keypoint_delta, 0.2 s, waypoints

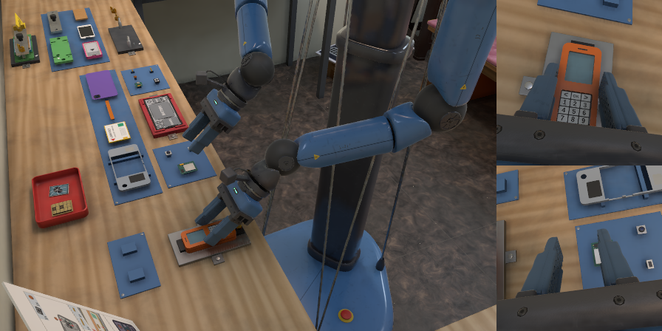R -123 682 870, -66 70 -27, -38 0 93, 41. L -80 759 667, -70 65 -29, -38 0 92, 47. Base. Camera 796, 0 66 76, 100 -1 0

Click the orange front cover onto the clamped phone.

R499500499499501500499501500 L500512499507503493499503511 B500500500
